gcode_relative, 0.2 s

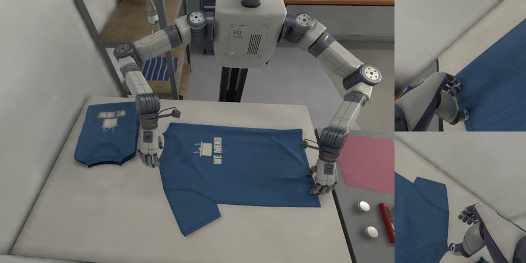R 620 -343 929, 0 5 -100, 100 -3 0, 63, tips 15 8 124, 21 85 125, 4 85 125, -12 86 122, -28 88 109. L 653 295 815, 1 0 -100, -100 0 -1, 48, tips 15 -15 124, 21 -79 125, 4 -78 124, -12 -73 122, -27 -75 109. Base. Camera 950 -146 1641, -54 -6 -84, -8 100 -2

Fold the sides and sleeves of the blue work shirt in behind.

T1 G91 G1 X7.8 Y10.6 Z6.9 A-1.4 B0.1 C1.1 S62.6
T2 G91 G1 X0.0 Y0.0 Z0.0 A0.0 B0.0 C0.0 S47.0
